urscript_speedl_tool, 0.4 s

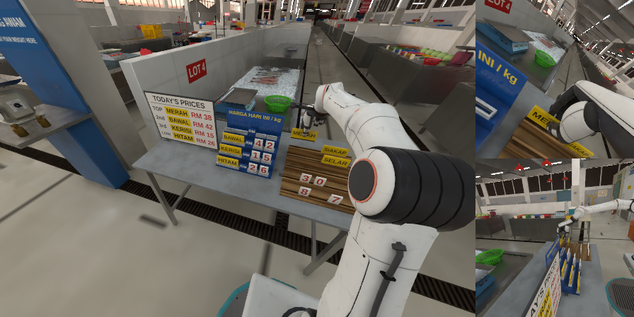R 347 441 701, 5 99 12, 32 -13 94, 3, tips 21 55 176, 34 80 178, 8 80 177, -14 58 84, -30 58 75. Base. Head 20 42. Camera 637, 0 67 75, 100 0 0

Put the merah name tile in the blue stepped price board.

speedl(in_tool([0.167, -0.124, -0.084, -0.16, -0.04, 0.00]), a=5)
rq_move(255)
set_thumb([0.000, 0.000, 0.000])
set_index([0.000, 0.000, 0.000])
set_middle([0.000, 0.000, 0.000])
set_ring([-0.002, 0.003, -0.006])
set_little([-0.001, 0.002, -0.006])
set_base([0.000, 0.000, 0.000])
set_head([0.00, 0.00])
